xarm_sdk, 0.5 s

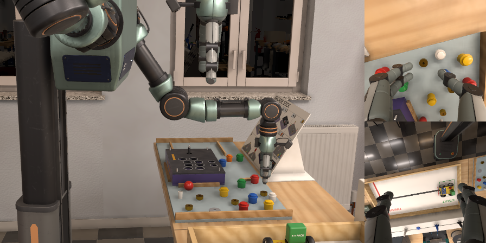R 331 -402 533, 0 0 -100, 0 100 0, 126, tips 0 -75 146, 12 74 147, -12 74 147. L 560 288 85, 0 0 -100, -16 -99 0, 50, tips 0 34 145, 12 -33 147, -12 -33 147. Base. Camera 297 -1305 649, -2 97 -23, 100 2 2
right.set_servo_cartesian([330.6, -401.8, 533.5, 179.9, -0.1, -180.0])
right.set_gripper_position(850)
right.move_thumb(0.0, -74.9, 145.6)
right.move_index(11.5, 73.6, 146.7)
right.move_middle(-11.5, 73.6, 146.7)
left.set_servo_cartesian([560.0, 288.4, 84.8, -179.8, -0.1, -9.4])
left.set_gripper_position(335)
left.move_thumb(0.0, 34.1, 145.1)
left.move_index(11.5, -33.0, 146.5)
left.move_middle(-11.5, -32.6, 146.5)
base.move(0.0, 0.0, 0.0)

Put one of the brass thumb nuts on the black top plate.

right.set_servo_cartesian([330.4, -399.2, 534.3, 179.9, -0.1, -180.0])
left.set_servo_cartesian([559.9, 292.5, 80.1, -179.9, -0.1, -9.4])
left.set_gripper_position(338)
left.move_thumb(0.0, 34.4, 145.1)
left.move_index(11.5, -33.3, 146.6)
left.move_middle(-11.5, -32.4, 146.6)
base.move(0.0, -0.3, 0.0)
